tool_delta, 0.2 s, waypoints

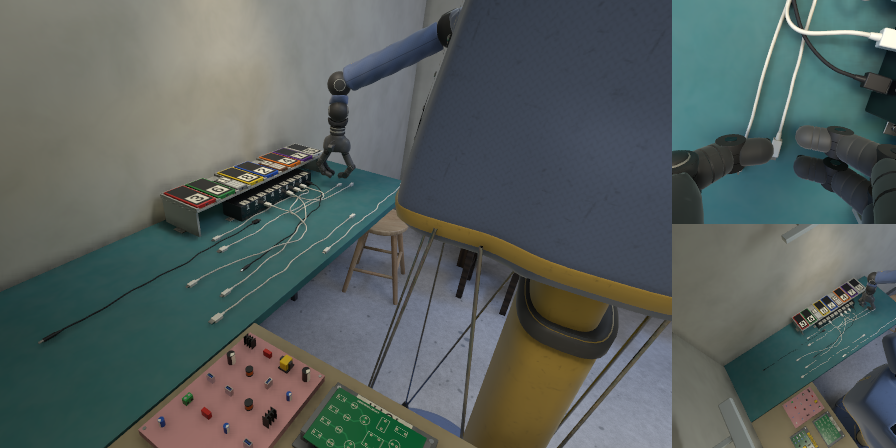R 29 580 1420, 1 100 0, -92 1 39, 18, tips 0 -21 159, 15 20 160, -15 20 160. Base. Camera 629, 3 49 87, 100 -5 0

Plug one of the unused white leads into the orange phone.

R490495509499501512500t500499501i500501500m500500500 B500500500
